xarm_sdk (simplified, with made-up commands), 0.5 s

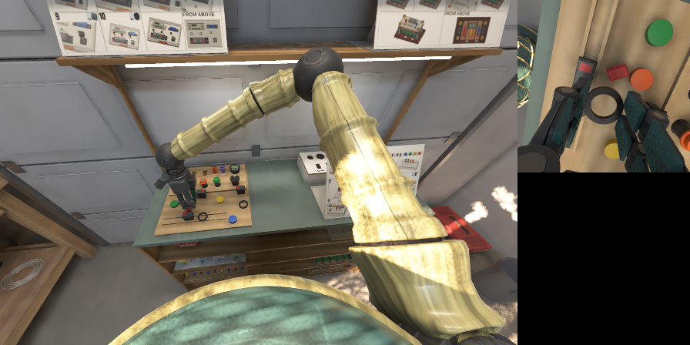R 609 193 939, -1 1 -100, 100 -6 -1, 40. Base. Head -10 44. Camera 131 -14 1518, 71 -12 -69, -17 -98 0
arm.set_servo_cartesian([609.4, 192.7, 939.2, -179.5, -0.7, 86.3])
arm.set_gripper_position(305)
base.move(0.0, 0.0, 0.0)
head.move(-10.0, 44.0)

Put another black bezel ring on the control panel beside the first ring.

arm.set_servo_cartesian([641.7, 71.9, 948.4, -179.6, -0.2, 86.2])
arm.set_gripper_position(239)
base.move(0.2, 0.0, 0.0)
